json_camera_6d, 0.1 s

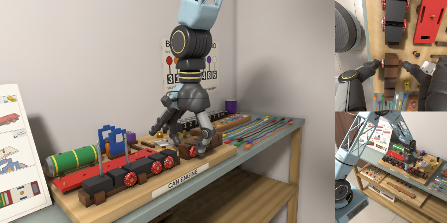R 59 92 645, 0 97 25, -69 -18 70, 60, tips 0 -43 176, 30 123 159, 0 41 178, -30 124 157. Camera 280, -6 -98 -19
{"arm": {"position": [0.059, 0.092, 0.645], "rotation": [-0.725, 0.171, -0.667, -0.689, -0.181, 0.702], "gripper": 0.060, "thumb": [0.000, -0.043, 0.176], "index": [0.030, 0.123, 0.159], "middle": [0.000, 0.041, 0.178], "ring": [-0.030, 0.124, 0.157]}}

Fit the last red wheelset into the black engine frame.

{"arm": {"position": [0.059, 0.092, 0.645], "rotation": [-0.725, 0.171, -0.667, -0.689, -0.182, 0.702], "gripper": 0.051, "thumb": [0.000, -0.038, 0.176], "index": [0.030, 0.125, 0.157], "middle": [0.000, 0.035, 0.178], "ring": [-0.030, 0.124, 0.158]}}
